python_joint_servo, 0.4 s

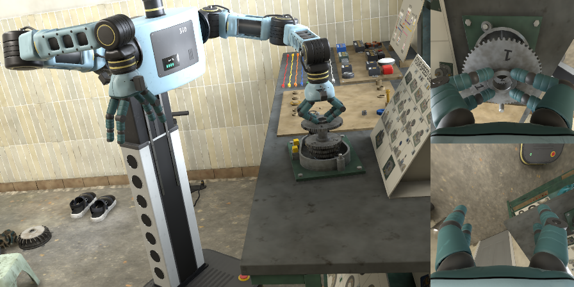R joints 8 108 2 106 -70 94 106, 389 -439 314, 0 0 -100, 0 100 0, 112, tips 19 -66 131, 19 66 131, -19 66 131, -19 -66 131. L joints 79 19 -84 66 -101 89 -97, 567 98 134, 0 1 -100, -80 -60 0, 22, tips 19 19 107, 19 -19 108, -19 -19 108, -19 19 108. Torso joints 778. Base. Camera 1253 -1115 677, -63 68 -37, 77 62 -16
right.servo_j([0.134, 1.889, 0.031, 1.858, -1.220, 1.638, 1.854])
right.gripper.move(0.112)
right.move_thumb(0.019, -0.066, 0.131)
right.move_index(0.019, 0.066, 0.131)
right.move_middle(-0.019, 0.066, 0.131)
right.move_ring(-0.019, -0.066, 0.131)
left.servo_j([1.383, 0.333, -1.460, 1.150, -1.756, 1.546, -1.687])
left.gripper.move(0.022)
left.move_thumb(0.019, 0.019, 0.107)
left.move_index(0.019, -0.019, 0.108)
left.move_middle(-0.019, -0.019, 0.108)
left.move_ring(-0.019, 0.019, 0.108)
torso.move(0.778)
base.move(0.000, 0.000, 0.000)

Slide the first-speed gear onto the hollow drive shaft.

right.servo_j([0.140, 1.886, 0.025, 1.858, -1.222, 1.639, 1.852])
left.servo_j([1.370, 0.341, -1.466, 1.160, -1.765, 1.525, -1.685])
left.gripper.move(0.007)
left.move_thumb(0.019, 0.009, 0.101)
left.move_index(0.019, -0.002, 0.095)
left.move_middle(-0.019, -0.003, 0.097)
left.move_ring(-0.019, 0.002, 0.095)
